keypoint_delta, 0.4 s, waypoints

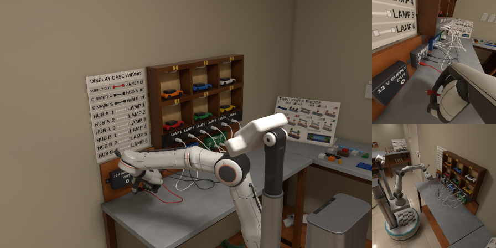R -232 754 1341, -33 90 28, 72 4 69, 0, tips 25 52 154, 26 80 157, 9 64 89, -14 61 79, -31 60 72. Base. Camera 835, -1 31 95, 100 4 0

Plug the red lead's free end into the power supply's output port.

R447505535509496526512494522t502516492i503484491m500500500r500500500l501500500 B500500500
